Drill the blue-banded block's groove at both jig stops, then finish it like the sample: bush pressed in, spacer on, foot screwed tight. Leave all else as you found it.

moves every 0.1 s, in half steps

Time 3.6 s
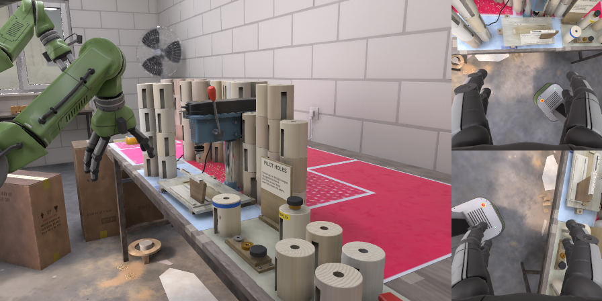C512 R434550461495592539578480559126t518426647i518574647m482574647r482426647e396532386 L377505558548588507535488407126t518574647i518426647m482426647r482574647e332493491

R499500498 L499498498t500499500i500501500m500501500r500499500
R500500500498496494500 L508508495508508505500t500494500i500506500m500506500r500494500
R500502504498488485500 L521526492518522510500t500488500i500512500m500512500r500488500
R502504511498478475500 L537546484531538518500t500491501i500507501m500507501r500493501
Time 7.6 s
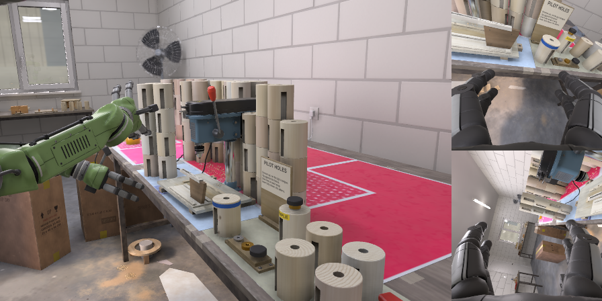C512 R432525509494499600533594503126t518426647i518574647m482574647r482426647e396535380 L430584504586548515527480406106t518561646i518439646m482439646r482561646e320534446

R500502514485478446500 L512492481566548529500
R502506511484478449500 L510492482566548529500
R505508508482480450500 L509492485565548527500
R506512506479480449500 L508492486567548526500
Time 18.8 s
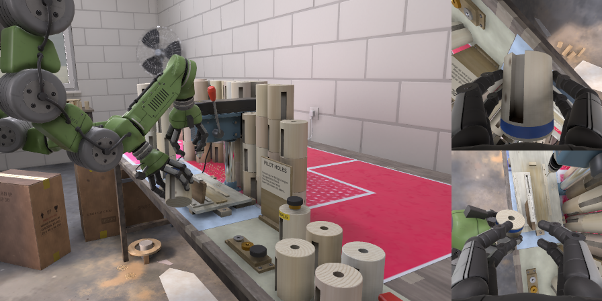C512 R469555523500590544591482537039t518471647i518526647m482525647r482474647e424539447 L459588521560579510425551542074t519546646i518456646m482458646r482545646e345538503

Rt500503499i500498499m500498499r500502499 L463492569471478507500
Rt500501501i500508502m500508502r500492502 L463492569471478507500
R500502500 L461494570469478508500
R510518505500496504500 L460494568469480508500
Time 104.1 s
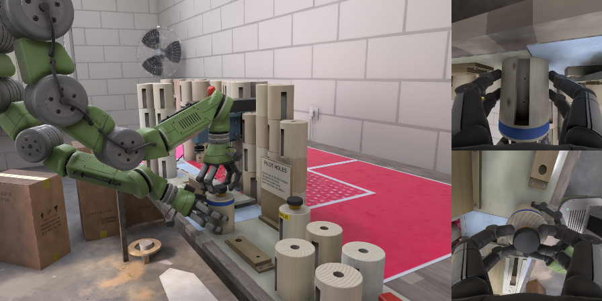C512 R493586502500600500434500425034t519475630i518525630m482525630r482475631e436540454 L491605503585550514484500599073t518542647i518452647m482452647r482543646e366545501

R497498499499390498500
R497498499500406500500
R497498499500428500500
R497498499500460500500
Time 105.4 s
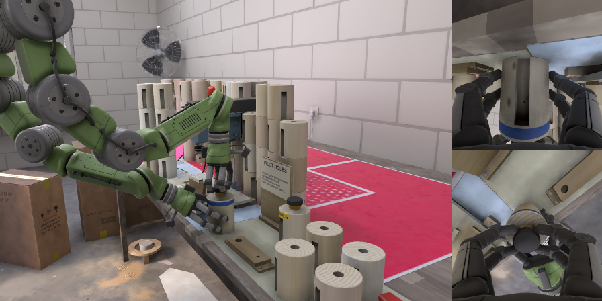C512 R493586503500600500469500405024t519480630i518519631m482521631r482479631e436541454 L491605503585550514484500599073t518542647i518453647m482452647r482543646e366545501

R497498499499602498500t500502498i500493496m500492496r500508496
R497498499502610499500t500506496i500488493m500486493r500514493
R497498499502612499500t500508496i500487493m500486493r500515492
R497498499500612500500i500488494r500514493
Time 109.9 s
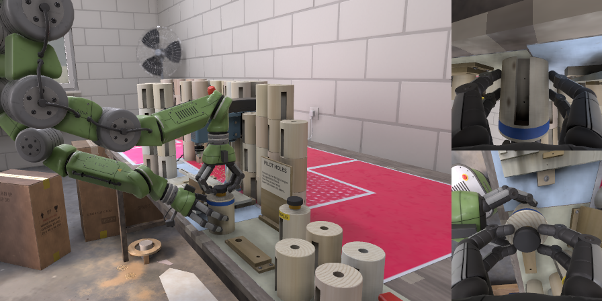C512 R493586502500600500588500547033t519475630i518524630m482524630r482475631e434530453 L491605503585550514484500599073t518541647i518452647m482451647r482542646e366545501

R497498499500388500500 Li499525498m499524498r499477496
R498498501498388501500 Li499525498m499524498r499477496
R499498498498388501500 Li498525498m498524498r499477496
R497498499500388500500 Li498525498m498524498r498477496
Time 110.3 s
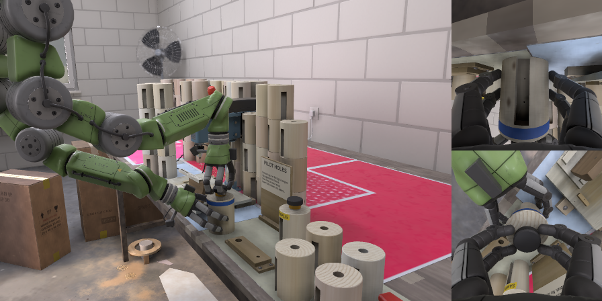C512 R493586502500600499523500597033t518475631i518524630m482525630r482475631e435532453 L491605503585550514484500599073t518541647i518452647m482451647r482542646e366545501

R497498499500388500500 Li498525498m498524498r498477496
R497498499500388500500 Lt500484498i498525498m498524498r498477496
R497498499500388500500 Li498525498m498524498r498477496
R497500499498388501500 Li498526498m498524498r498477496
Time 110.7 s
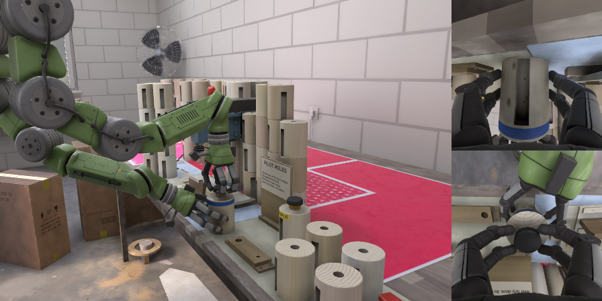C512 R493586502500600500442500582033t518475631i518524630m482525630r482475631e435535453 L491605503585550514484500599073t519541647i518452647m482451647r482542646e366545501

R498498501498388501500 Li498526498m498524498r498477496
R498498501500388500500 Li498526498m498524498r498477496
R497498499500388500500 Li498525498m498524498r498477496
R497498499500388500500 Li498525498m498524498r498477496
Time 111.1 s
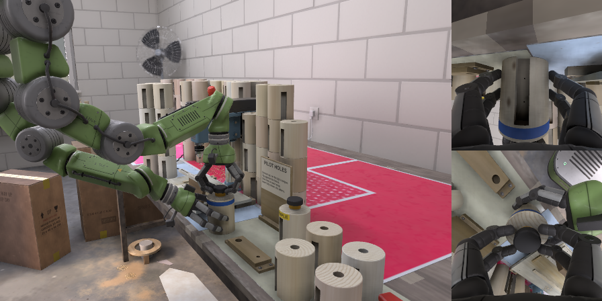C512 R493586502500600500402500521033t518475631i518524630m482525630r482475631e435537453 L491605503585550514484500599073t519541647i518452647m482451647r482543646e366545501

R497498499500388500500 Li498525498m498524498r498477496
R497498499500388500500 Li498526498m498524498r498477496
R497498499500388500500 Li498526498m498524498r498477496
R497498499500388500500 Li498525498m498524498r498477496
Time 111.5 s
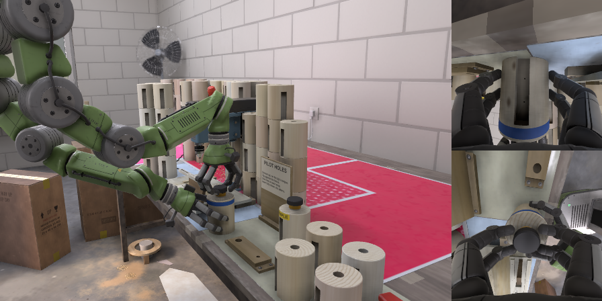C512 R493586502500600500426500433033t518475631i518524630m482525630r482475631e435539454 L491605503585550514484500599073t519541647i518452647m482451647r482543646e366545501

R497498499500390500500 Li498525498m498524498r498477496
R497498499500406500500 Li498525498m498524498r498477496
R498498501500428500500 Li498526498m498524498r498477496
R498498501500460500500 Li498526498m498524498r498477496
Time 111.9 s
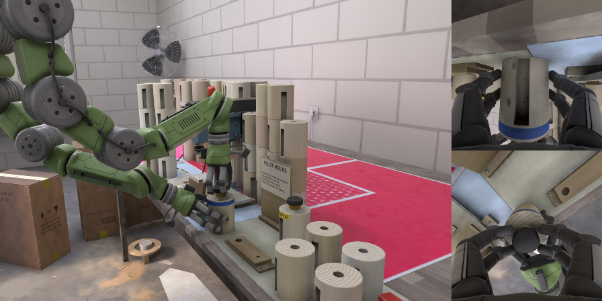C512 R493586502500600500487500401033t518475631i518524630m482525630r482475631e436540454 L491605503585550514484500599073t519541647i518452647m482451647r482543646e366545501

R497498499e502508503 Li498525498m498524498r498477496e500498500
Li498525498m498524498r498477496
Li498525498m498524498r498477496
R498496501500498500500t500503500i500497500m500498500r500503500 Li498526498m498524498r498477496
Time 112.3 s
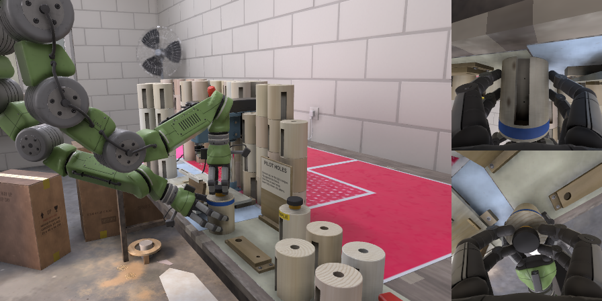C512 R493586502500600500493500400033t518475631i518524630m482525630r482475631e436541454 L491605503585550514484500599073t519541647i518452647m482451647r482543646e366545501

R497498499500494500500t500505500i500495500m500495500r500505500 Li498526498m498524498r498477496
Rr500505500 Li498525498m498524498r498477496
R497498499500522500500t500503500i500495500m500495500r500505500 Li498525498m498524498r498477496
R497498499499554498500t500498500i500495500m500500501r500500499 Li498526498m498524498r498477496
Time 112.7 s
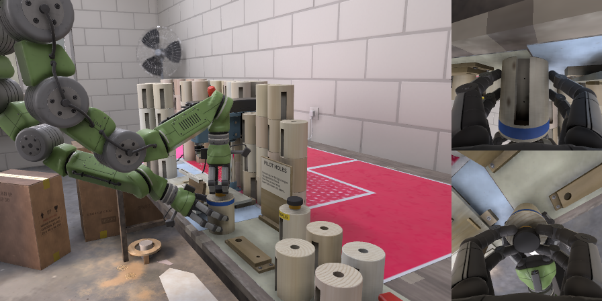C512 R493586502500600500489500401025t518479631i518520631m482521631r482479631e436541454 L491605503585550514484500599073t519541647i518452647m482451647r482542646e366545501

R497498499499582498500t500500499i500497499m500497499r500503499 Li498526498m498524498r498477496
R497500499502602499500t500504497i500493496m500492496r500509496 Li498526498m498524498r498477496
R497498499502612499500t500509495i500488493m500487493r500514493 Li498525498m498524498r498477496
R497498499500612500500i500488493m500487493r500515493 Li498525498m498524498r498477496
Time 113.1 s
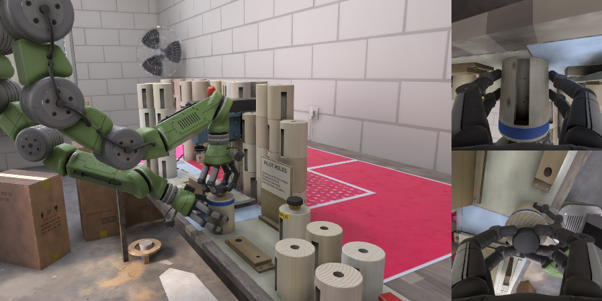C512 R493586502500600500426500433022t518480630i518518630m482519630r482480630e435539454 L491605503585550514484500599073t519541647i518452647m482451647r482542646e366545501

R500498500500612500500m500488494e502494503 Li498525498m498524498r498477496e500498500
R500496500500612500500r500513494 Li498526498m498524498r498477496
R497496499499612498500 Li498526498m498524498r498477496
R497496499499612498500 Li498526498m498524498r498477496
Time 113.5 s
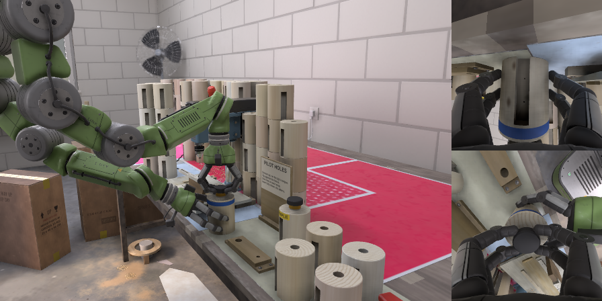C512 R493586502500600499401500511021t518481629i518518629m482518629r482481630e435538453 L491605503585550514484500599073t519541647i518452647m482451647r482542646e366544501

R497496499502612499500 Li498526498m498524498r498477496
R497496499502612499500 Li498526498m498524498r498477496
R499496498500614500500e501492502 Li498526498m498524498r498477496e500498500
R499496498500612500500 Li498525498m498524498r498477496
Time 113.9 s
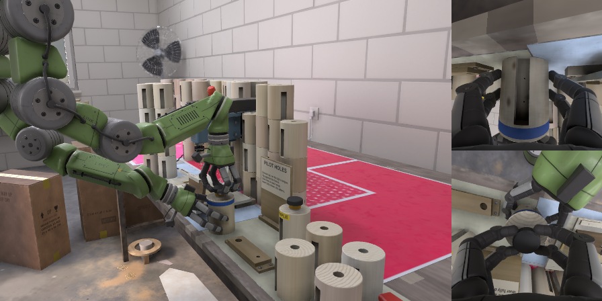C512 R493586502500600500443500582021t518481629i518518629m482518629r482481630e435535453 L491605503585550514484500599073t519541647i518452647m482451647r482542646e366544501

R500496500500612500500 Li498526498m498524498r498477496
R498496501499612498500 Li498526498m498524498r498477496
R497496499499612498500 Li498526498m498524498r498477496
R497496499502612499500 Li498526498m498524498r498477496
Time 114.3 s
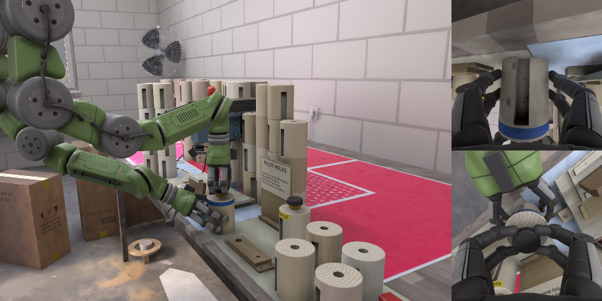C512 R493586503500600499523501597021t518481629i518518629m482518629r482481630e434532453 L491605503585550514484500599073t519541647i518452647m482451647r482542646e366544501

R497496499502612499500e500492500 Li498526497m498524498r498477496
R499496498500612500500 Li498526497m498524498r498477496
R499496498500614500500 Li498526497m498524498r498477496
R497498499499614498500 Li498526498m498524498r498477496
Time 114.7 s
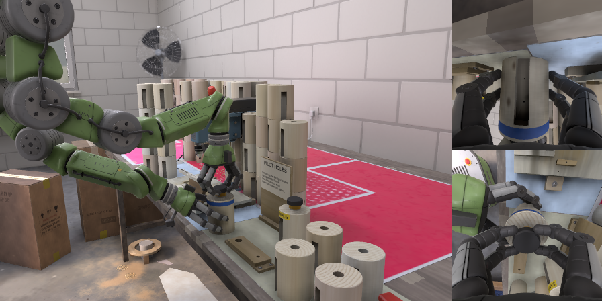C512 R493586502500600500588500547021t518481629i518518629m482518629r482481630e434530453 L491605503585550514484500599073t519541647i518452647m482451647r482542646e366544501

R497498499499612498500 Li498526498m498524498r498477496
R497496499502612499500 Li498526498m498524498r498477496
R497496499502612499500 Li498526497m498524498r498477496
R497496499500612500500 Li498526497m498524498r498477496
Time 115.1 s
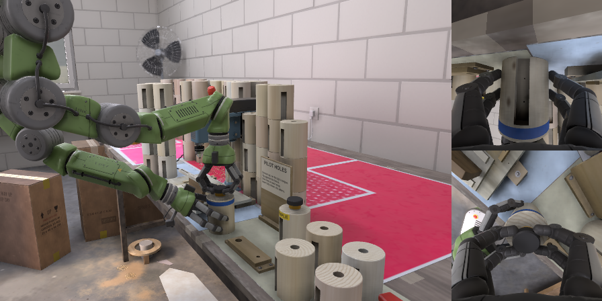C512 R493587502500600500594500465021t518481629i518517629m482518629r482481630e434526453 L491605503585550514484500599073t519541647i518452647m482451647r482542646e366544501

R497496499499612498500 Li498526498m498524498r498477496
R497496499501610497500 Li498526498m498524498r498477496
R497496499502594499500 Li498526498m498524498r498477496
R497498499500572500500 Li498526497m498524498r498477496
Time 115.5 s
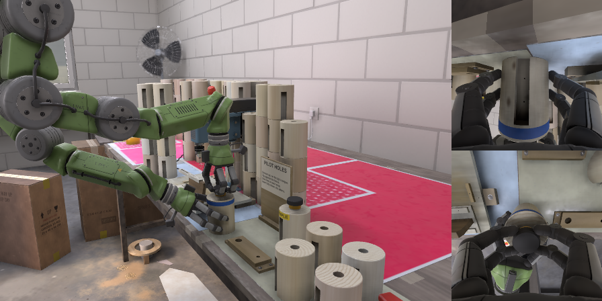C512 R493587502500600500540500409021t518481629i518517629m482518629r482481630e434522452 L491605503585550514484500599073t519541647i518452647m482451647r482542646e366544501

R497498499500540500500 Li498526497m498524498r498477496
Li498526497m498524498r498477496
Rt500505498i500489495r500513493 Li498525498m498524498r498477496
Li498525498m498524498r498477496
Rt500504498i500491496m500491496r500510495 Lt500480497i498532496m498530496r498471494
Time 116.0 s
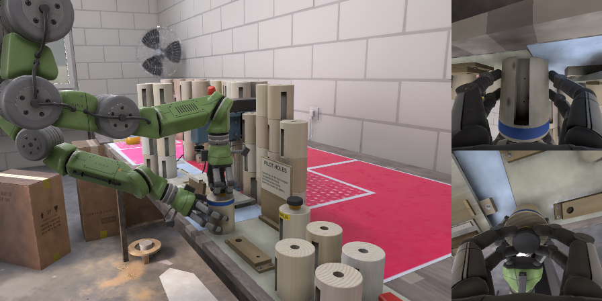C512 R493587502500600500524500403021t518481629i518517629m482518629r482481630e434522452 L491605503585550514484500599073t519541647i518452647m482451647r482542646e366544501

R497496499499506498500t500501500i500497499m500497499r500504499 Lt500467491i498550486m498548487r498454484
Rt500499500i500501500m500501500r500500501 Lt500461487i498558480m498556481r498447478
R497498499500480500500t500499500m500501500r500499500 Lt500461487i498558480m498557481r498446478
R497498499500446500500t500498500i500501500m500501500r500499500 Li498558480m498557481r498446478
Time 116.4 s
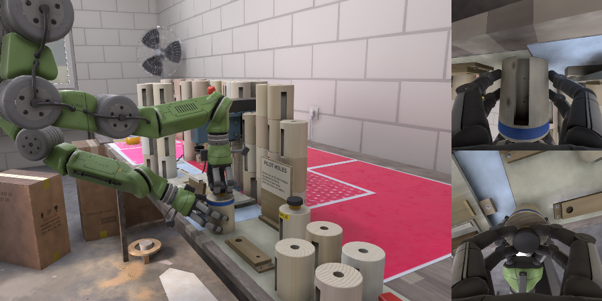C512 R493586502501600500523499403024t518479630i518519630m482520630r482480631e434522452 L491605503585550514484500599071t519540646i518453647m482452647r482542646e367544501

R498498501500416500500t500498499i500502499m500502499r500498499 Li498558480m498557481r498447478
R498498501498398501500t500496500i500503500m500504500r500497500 Li498558480m498557481r498447478
R497498499498390501500i500503499r500497499 Li498558480m498557481r498447478
R497498499500388500500t500498500i500502500 Li498558480m498557481r498447478
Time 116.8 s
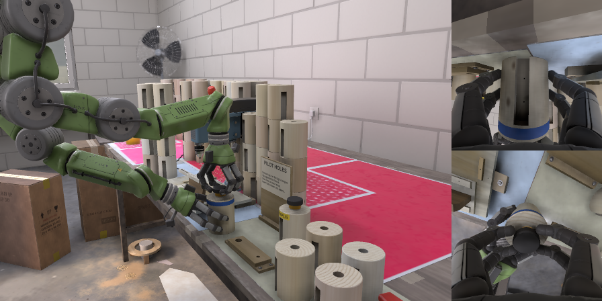C512 R493586502500600499578499437029t518476629i518521629m482522629r482477630e434524453 L491605503585550514484500599071t519540646i518453647m482452647r482541646e367544501

R497500499500388500500i500502500r500499500e503520501 Li498558480m498557481r498447478
R497498499500388500500t500500501i500502501 Li498558480m498557481r498447478
R497498499500388500500m500501501 Li498558480m498557481r498447478
R500498500498388501500 Li498558480m498557481r498447478
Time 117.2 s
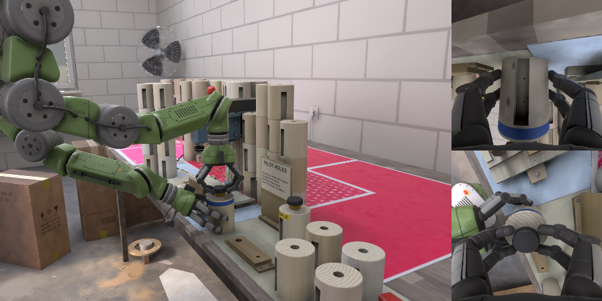C512 R493586502501600500596499527033t518475630i518524630m482524630r482475630e434527452 L491605503585550514484500599071t519540646i518453647m482452647r482541646e366545501

R500498500498386501500i500501501 Li498558480m498557481r498447478
R498498501500386500500m500501500 Li498558480m498557481r498447478
R497500499500388500500 Li498558480m498557481r498447478
R497498499498388501500 Li498558480m498557481r498447478
